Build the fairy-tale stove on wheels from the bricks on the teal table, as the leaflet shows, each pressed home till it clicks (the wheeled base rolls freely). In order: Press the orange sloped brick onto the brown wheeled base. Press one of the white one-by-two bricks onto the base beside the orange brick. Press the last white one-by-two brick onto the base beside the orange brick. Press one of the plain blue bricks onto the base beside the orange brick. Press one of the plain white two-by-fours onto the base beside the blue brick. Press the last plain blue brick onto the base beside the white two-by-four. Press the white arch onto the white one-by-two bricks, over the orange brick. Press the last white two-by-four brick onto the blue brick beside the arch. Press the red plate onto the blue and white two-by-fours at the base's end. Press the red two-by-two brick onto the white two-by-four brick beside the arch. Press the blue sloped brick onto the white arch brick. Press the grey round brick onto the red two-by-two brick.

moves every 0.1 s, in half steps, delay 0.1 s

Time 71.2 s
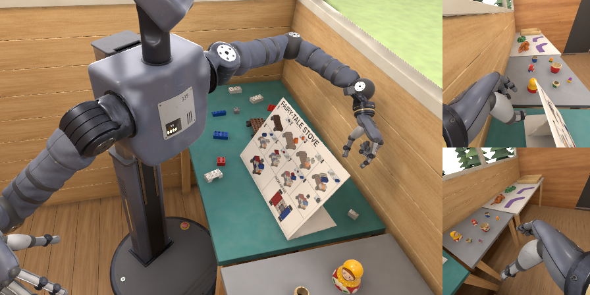C542 R433645328564571529541500409096t515488623i521606624m504606625r487607622l472604602e374677378 L613672433463584461443513581031t515485624i515422625m506456574r490459566l479461560e570629536

L540598483514486486500
L539600487517486492500
L535602491521486493500e523522459
L531602494521486493500
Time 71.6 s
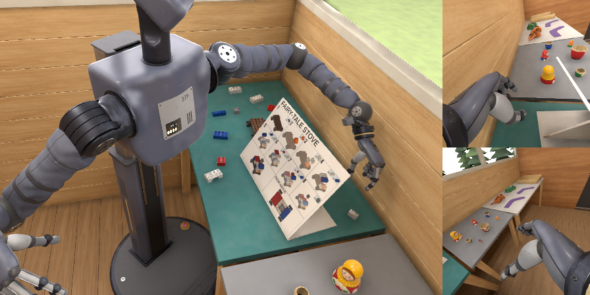C542 R433645328564571529541500409096t515488623i521606624m504606625r487607622l472604602e374677378 L622697430474592470436507576031t515485624i515422625m506456574r490459566l479461560e575636527

L529590494519490493500
L524580497516492496500
L518564500510494499500
L512550502
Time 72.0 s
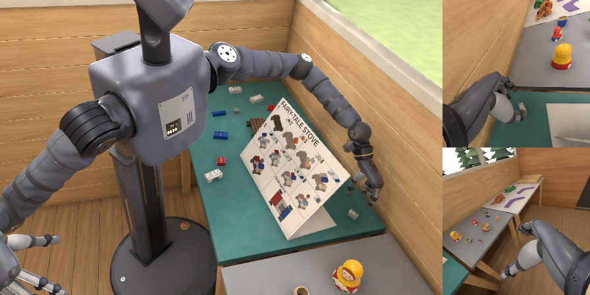C542 R433645328564571529541500409096t515488623i521606624m504606625r487607622l472604602e374677378 L627713430478595479432501573031t515485624i515422625m506456574r490459566l479461560e578641521

L508532503
L506520501502500498500
hold
hold
